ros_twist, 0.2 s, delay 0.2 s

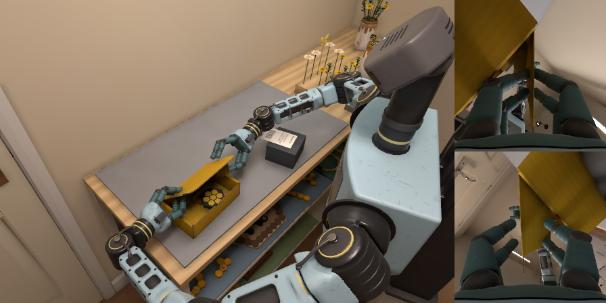R 458 -97 126, 27 94 -21, -72 5 -70, 42, tips 19 -29 131, 19 29 132, -19 29 131, -19 -29 131. L 521 73 123, -10 -99 -8, 69 -13 72, 0, tips 18 9 128, 19 -6 127, -19 -7 128, -19 9 128. Base. Camera 148 548 846, 30 -66 -69, -91 -42 0

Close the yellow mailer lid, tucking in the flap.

right_twist: {linear: {x: 0.012, y: -0.023, z: 0.091}, angular: {x: -0.45, y: 0.36, z: -0.38}}
right_gripper: {position: 0.045}
right_thumb: {thumb_x: 0.000, thumb_y: 0.000, thumb_z: 0.000}
right_index: {index_x: 0.000, index_y: 0.000, index_z: 0.000}
right_middle: {middle_x: 0.000, middle_y: 0.000, middle_z: 0.000}
right_ring: {ring_x: 0.000, ring_y: 0.000, ring_z: 0.000}
left_twist: {linear: {x: -0.002, y: -0.001, z: 0.001}, angular: {x: 0.00, y: 0.00, z: 0.00}}
left_gripper: {position: 0.000}
left_thumb: {thumb_x: 0.000, thumb_y: 0.000, thumb_z: 0.000}
left_index: {index_x: 0.000, index_y: 0.000, index_z: 0.000}
left_middle: {middle_x: 0.000, middle_y: 0.000, middle_z: 0.000}
left_ring: {ring_x: 0.000, ring_y: 0.000, ring_z: 0.000}
cmd_vel: {linear: {x: 0.000, y: 0.000}, angular: {z: 0.00}}
